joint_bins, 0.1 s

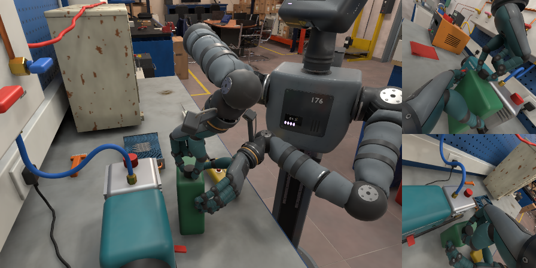R joints 130 16 -125 80 112 -110 146, 453 -170 177, 1 0 -100, -16 -99 0, 10, tips 16 29 124, 15 64 126, 6 45 62, -10 43 56, -22 42 51. L joints 63 1 -92 115 -13 -97 161, 416 -172 112, 53 -79 -30, -83 -56 -1, 96, tips 17 13 122, 22 -112 120, 5 -109 125, -11 -108 121, -28 -103 103. Torso joints 684. Camera 818 71 506, -76 -44 -48, -49 87 -1

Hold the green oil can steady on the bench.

126 118 111 107 152 124 144 0 128 128 128 128 128 128 128 128 128 128 128 128 128 128 128 128 128 128 128 128 128 128 248 128 128 128 128 128 128 128 128 128 128 128 128 128 128 128 129
